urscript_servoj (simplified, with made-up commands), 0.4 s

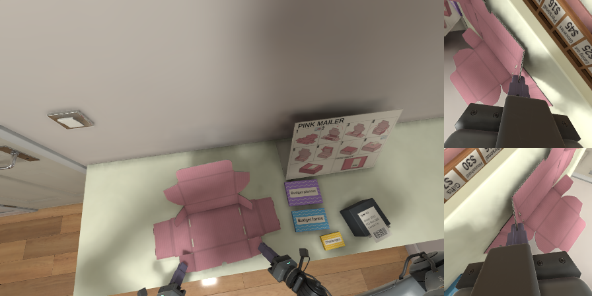R joints -1 46 -108 95 64 -6 -93, 133 -154 53, 70 44 -56, 8 73 68, 2. L joints -4 46 -105 95 64 -5 -93, 130 156 52, 71 -42 -56, -10 73 -67, 2. Torso joints 719. Base. Head -12 68. Camera 216 -12 927, 37 -8 -92, -21 -98 0
right: servoj([-0.0243, 0.8014, -1.8831, 1.6573, 1.1212, -0.0962, -1.6177])
right: rq_move(251)
left: servoj([-0.0634, 0.8010, -1.8404, 1.6554, 1.1164, -0.0921, -1.6267])
left: rq_move(251)
set_torso([0.719])
set_base([0.000, 0.000, 0.0000])
set_head([-0.2082, 1.1790])

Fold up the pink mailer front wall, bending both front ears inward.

right: servoj([0.1731, 1.0173, -1.8361, 1.8887, 0.6017, -0.2311, -1.1041])
right: rq_move(255)
left: servoj([0.1325, 1.0243, -1.7922, 1.8930, 0.5939, -0.2313, -1.1152])
left: rq_move(254)
